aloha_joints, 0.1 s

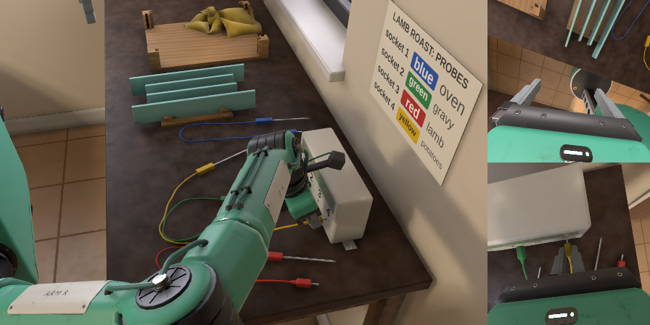R joints 126 38 -124 102 92 -65 71, 663 -218 50, 42 -7 -91, -17 -99 0, 12. L joints 168 63 -125 108 132 -115 44, 372 383 287, 0 0 -100, 0 -100 0, 110. Torso joints 418. Camera 311 -710 748, 28 68 -68, 92 -39 0
[2.932, 1.102, -2.184, 1.884, 2.303, -2.013, 0.767, 1.00, 2.203, 0.657, -2.162, 1.781, 1.602, -1.142, 1.233, 0.11, 0.418]

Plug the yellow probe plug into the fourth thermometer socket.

[2.931, 1.101, -2.184, 1.883, 2.302, -2.012, 0.766, 1.00, 2.194, 0.651, -2.161, 1.757, 1.597, -1.139, 1.223, 0.00, 0.418]
